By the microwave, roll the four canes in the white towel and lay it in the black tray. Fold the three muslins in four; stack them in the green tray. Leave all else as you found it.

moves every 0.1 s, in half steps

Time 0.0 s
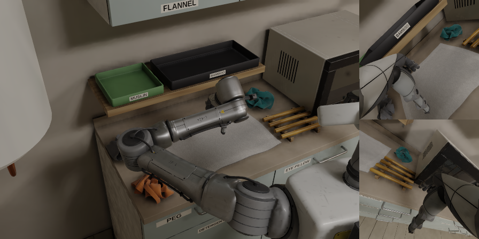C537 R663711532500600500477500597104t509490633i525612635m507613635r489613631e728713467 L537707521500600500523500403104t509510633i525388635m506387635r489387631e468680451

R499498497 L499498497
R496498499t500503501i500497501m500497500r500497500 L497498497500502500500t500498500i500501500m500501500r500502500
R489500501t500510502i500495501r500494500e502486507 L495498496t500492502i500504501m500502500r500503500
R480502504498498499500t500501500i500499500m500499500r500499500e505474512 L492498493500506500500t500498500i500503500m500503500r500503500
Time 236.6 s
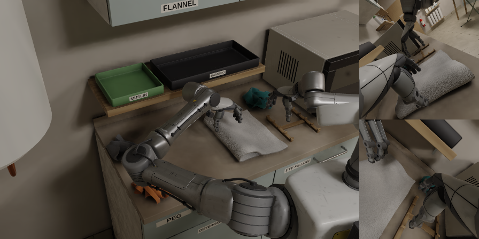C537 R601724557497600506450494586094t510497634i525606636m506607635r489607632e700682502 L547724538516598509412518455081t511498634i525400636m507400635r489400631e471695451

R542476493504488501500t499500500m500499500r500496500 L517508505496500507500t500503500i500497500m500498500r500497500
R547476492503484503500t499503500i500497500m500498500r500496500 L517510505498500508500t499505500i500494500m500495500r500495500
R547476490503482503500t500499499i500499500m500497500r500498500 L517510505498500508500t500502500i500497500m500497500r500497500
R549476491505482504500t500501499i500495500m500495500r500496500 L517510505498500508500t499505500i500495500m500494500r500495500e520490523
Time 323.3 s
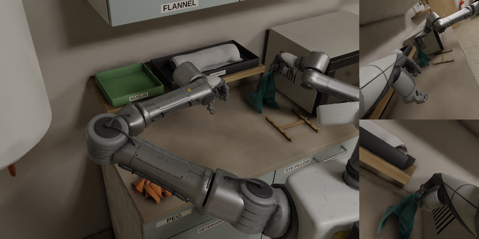C537 R601701596472590534463457583000t519554631i527561636m507555634r489552632e692689504 L534687520519597513446521418060t512487634i524411636m507411635r489410631e455647423

R507444490509490499500t503528483
R507444490509490499500t503528483
R506446489509490499500t503528483i493474488
R506450489509492499500t503528483e511470499
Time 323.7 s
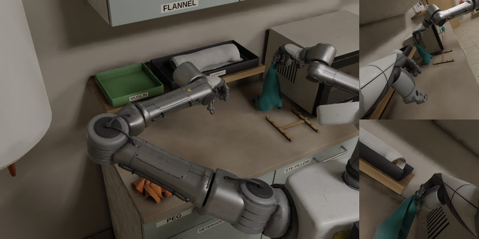C537 R602690594471588538457453577000t519554631i527561636m507555634r489552632e695684503 L534687520519597513446521418060t512487634i524411636m507411635r489410631e455647423

R506452489508492501500t503528483i493474488
R504454487506490500500t503528483m499491495
R504454487507490498500t503528483
R503450484509490499500t503528483
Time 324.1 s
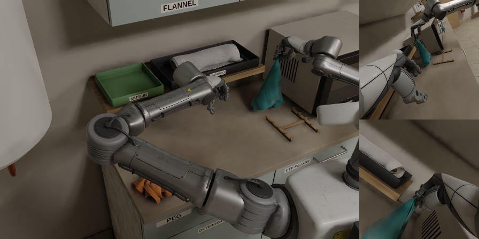C537 R603679592469586541451449570000t519553631i527560636m507555634r489552632e698678503 L534687520519597513446521418060t512487634i524411636m507411635r489410631e455647423

R502448480508488501500t503528483
R501448477508486501500t503528483
R501446477511486499500t503528483
R501446477511488499500t503528483
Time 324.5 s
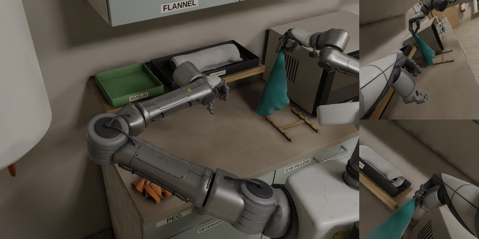C537 R603670589466583543446445563000t519553631i527560636m507555634r489552632e702673501 L534687520519597513446521418060t512487634i524411636m507411635r489410631e455647423

R499446477508486501500t503528483
R499448477508486501500t503528483
R499450477510486501500t503528483
R499452477508488501500t503528483
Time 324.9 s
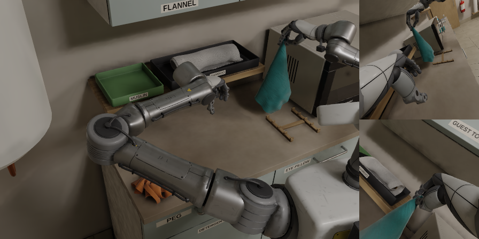C537 R603658584461580546440440552000t519553631i527560636m507555634r489552632e704668500 L534687520519597513446521418060t512487634i524411636m507411635r489410631e455647423

R498454479508488502500t503528483
R496458480508490502500t503528483e503478497
R499464483506490502500t503528483
R499470483504492501500t503528483
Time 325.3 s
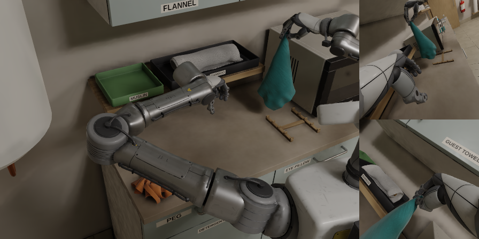C537 R602650581456577546437437545000t519553631i527560636m507555634r489552632e706663498 L534687520519597513446521418060t512487634i524411636m507411635r489410631e455646423

R500476485504494501500t503528483
R499484489504496501500t503528483
R500488494502496501500t503528483
Rt503528483
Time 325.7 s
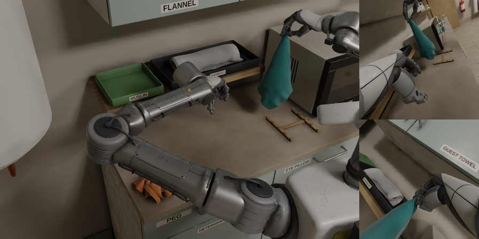C537 R602647579455576546436436542000t519553631i527560636m507555634r489552632e706661498 L534687520519597513446521418060t512487634i524411636m507411635r489410631e455647423

Rt503528483
Rt503528483
Rt503528483
Rt503528483
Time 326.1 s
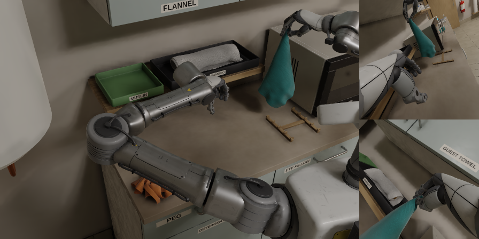C537 R602647579455576546436436542000t519553631i527560636m507555634r489552632e706661498 L534687520519597513446521418060t512487634i524411636m507411635r489410631e455646423

Rt503528483
Rt503528483
Rt503528483
Rt503528483
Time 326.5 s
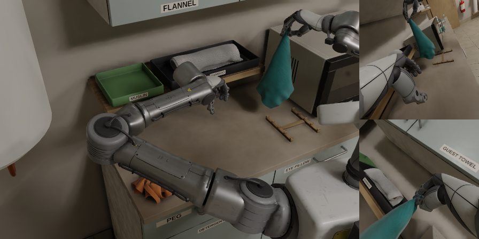C537 R602647579455576546436436542000t519553631i527560636m507555634r489552632e706661498 L534687520519597513446521418060t512487634i524411636m507411635r489410631e455646423

Rt503528483
Rt503528483
Rt503528483
Rt503528483
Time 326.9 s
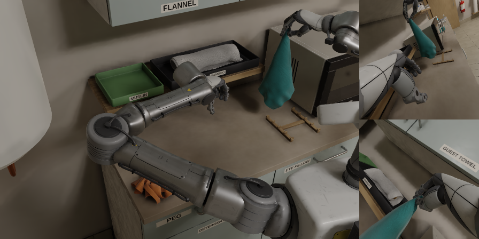C537 R602647579455576546436436542000t519553631i527560636m507555634r489552632e706661498 L534687520519597513446521418060t512487634i524411636m507411635r489410631e455646423

Rt503528483
Rt503528483
Rt503528483
Rt503528483
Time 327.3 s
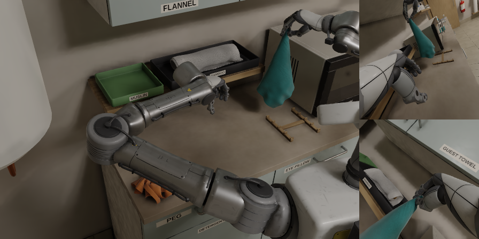C537 R602647579455576546436436542000t519553631i527560636m507555634r489552632e706661498 L534687520519597513446521418060t512487634i524411636m507411635r489410631e455646423

Rt503528483
Rt503528483
Rt503528483
Rt503528483
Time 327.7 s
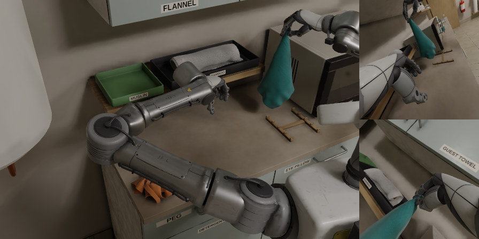C537 R602647579455576546436436542000t519553631i527560636m507555634r489552632e706661498 L534687520519597513446521418060t512487634i524411636m507411635r489410631e455646423

Rt503528483
Rt503528483
Rt503528483
Rt503528483
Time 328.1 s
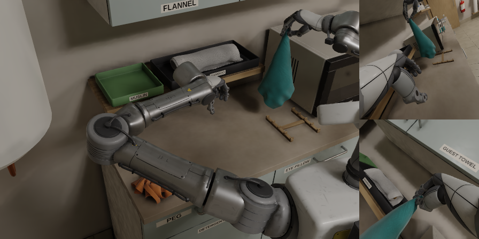C537 R602647579455576546436436542000t519553631i527560636m507555634r489552632e706661498 L534687520519597513446521418060t512487634i524411636m507411635r489410631e455646423

Rt503528483
Rt503528483
Rt503528483
Rt503528483
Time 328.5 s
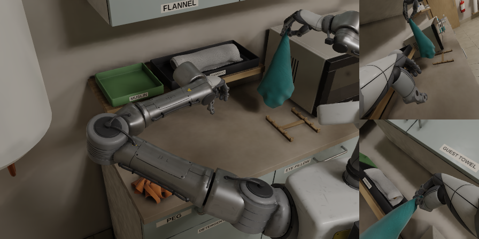C537 R602647579455576546436436542000t519553631i527560636m507555634r489552632e706661498 L534687520519597513446521418060t512487634i524411636m507411635r489410631e455646423

Rt503528483
Rt503528483
Rt503528483
Rt503528483
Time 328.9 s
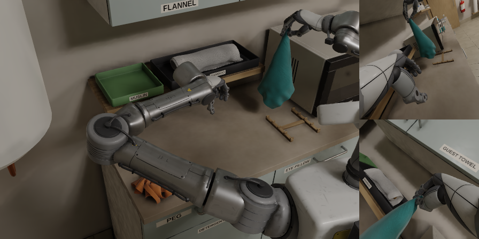C537 R602647579455576546436436542000t519553631i527560636m507555634r489552632e706661498 L534687520519597513446521418060t512487634i524411636m507411635r489410631e455646423

Rt503528483
Rt503528483
Rt503528483
Rt503528483
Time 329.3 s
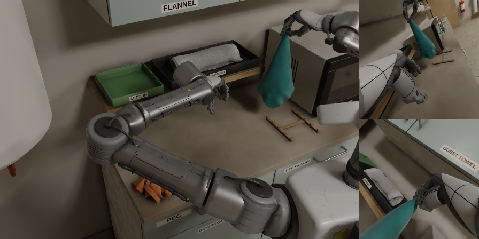C537 R602647579455576546436436542000t519553631i527560636m507555634r489552632e706661498 L534687520519597513446521418060t512487634i524411636m507411635r489410631e455646423

Rt503528483
Rt503528483
Rt503528483
Rt503528483
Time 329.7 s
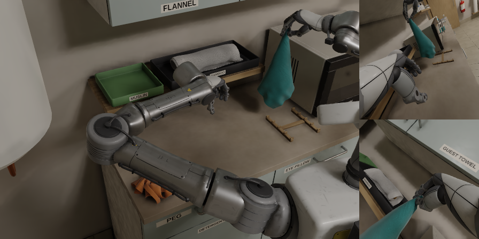C537 R602647579455576546436436542000t519553631i527560636m507555634r489552632e706661498 L534687520519597513446521418060t512487634i524411636m507411635r489410631e455646423

Rt503528483 B497499500
Rt503528483 B485497500
Rt503528483 B470493500
Rt503528483 B458490500
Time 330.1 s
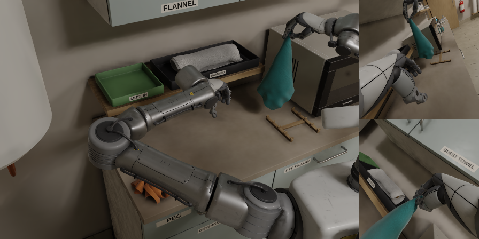C537 R605648573455577546436436542000t519553631i527560636m507555634r489552632e709661492 L537688513519597512446521418060t512487634i524411636m507411635r489410631e457646418

R508488482t503528483 B454489500
Rt503528483 B460490500
Rt503528483 B473493500
Rt503528483
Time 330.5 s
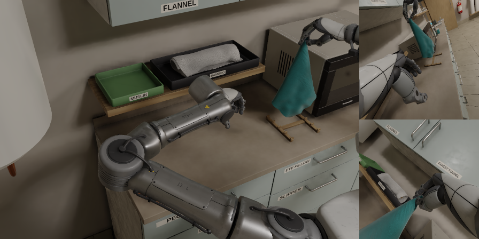C537 R613646557454576547436436542000t519553631i527560636m507555634r489552632e716661478 L545686497518597513446521418060t512487634i525411636m507411635r489410631e465647403

Rt503528483
Rt503528483
Rt503528483
Rt503528483
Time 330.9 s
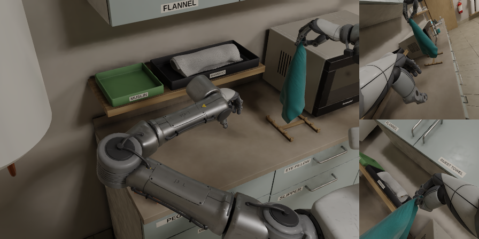C537 R612647559455576546436436542000t519553631i527560636m507555634r489552632e716661478 L544687500519597512446521418060t512487634i525411636m507411635r489410631e465647403

Rt503528483
Rt503528483
Rt503528483
Rt503528483
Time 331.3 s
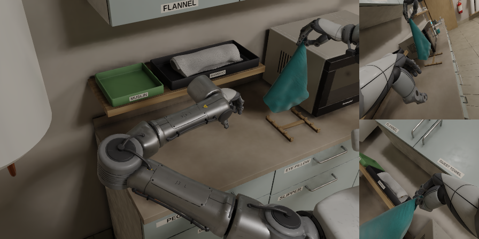C537 R612647559455576546436436542000t519553631i527560636m507555634r489552632e717661478 L544687499519597513446521418060t512487634i525411636m507411635r489410631e465647403

Rt503528483
R502496494t503528483
Rt503528483
Rt503528483
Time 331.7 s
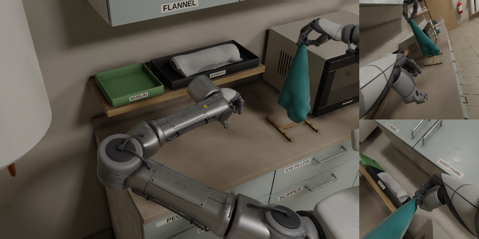C537 R612647559455576546436436542000t519553631i527560636m507555634r489552632e717661478 L544687499519597513446521418060t512487634i525411636m507411635r489410631e465646403

Rt503528483
Rt503528483 L500500500
R498498493500498500500t503528483
R497498491501494498500t503528483 L500500500500502500500
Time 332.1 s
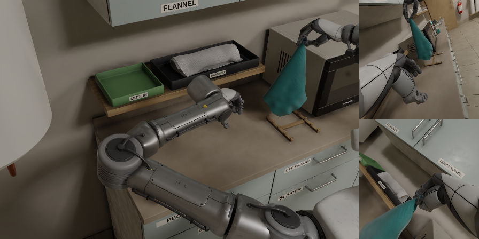C537 R612647559454576546436436542000t519553631i527560636m507555634r489552632e717661478 L544687499519597513446521418060t512487634i525411636m507411635r489410631e465647403

R495500488501490498500t503528483 L499500504500504500500
R492500485499488497500t503528483 L496502507500506500500
R491502482497486497500t503528483 L494502511499508497500
R488502479497482495500t503528483 L494502513499508497500
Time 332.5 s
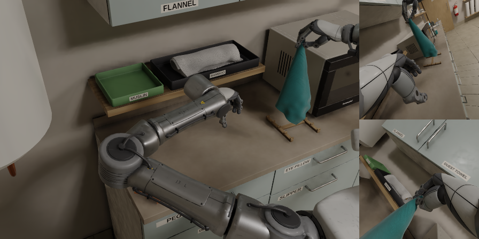C537 R610648556452577542431438537000t519553631i527560636m507555634r489552632e717659477 L543688501520597511443521420060t512487634i525411636m507411635r489410631e466647404

R486504477499480496500t503528483 L493504515500508500500
R485504474499476496500t503528483 L493504515500510500500
R484504472498474493500t503528483 L493504517499512497500
R481502469498472493500t503528483 L491506520499512497500
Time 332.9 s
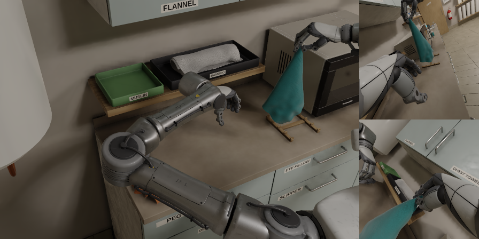C537 R607649550449580532423441524000t519553631i527560636m507555634r489552632e715659478 L542689505522597509437521425060t512487634i525411636m507411635r489410631e466649408

R479504466500472494500t503528483 L491508520499512497500
R479506466501470492500t503528483 L491506522498512499500
R477506465501468492500t503528483 L493504523498514499500
R477504465501468492500t503528483 L491506522498514499500
